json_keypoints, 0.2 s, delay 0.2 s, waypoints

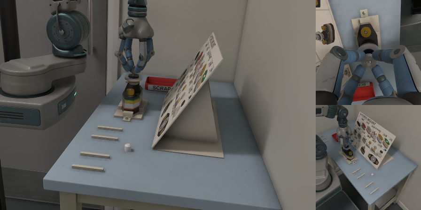R 365 131 155, 0 0 -100, -55 84 0, 26, tips 0 -22 158, 24 0 157, 0 23 158, -22 0 157. Base. Camera 476 -888 430, -2 93 -37, 100 5 7
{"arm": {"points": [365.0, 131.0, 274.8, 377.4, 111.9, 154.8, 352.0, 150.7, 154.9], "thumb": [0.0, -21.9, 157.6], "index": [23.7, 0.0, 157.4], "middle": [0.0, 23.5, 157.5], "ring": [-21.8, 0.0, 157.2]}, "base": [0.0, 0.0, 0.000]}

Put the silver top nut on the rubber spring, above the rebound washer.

{"arm": {"points": [363.9, 131.4, 269.5, 373.3, 118.1, 149.6, 355.9, 144.7, 149.5], "thumb": [0.0, -11.7, 153.3], "index": [7.7, 1.0, 150.3], "middle": [2.0, 6.6, 149.6], "ring": [-7.9, 1.0, 151.0]}, "base": [0.1, 0.0, -0.001]}
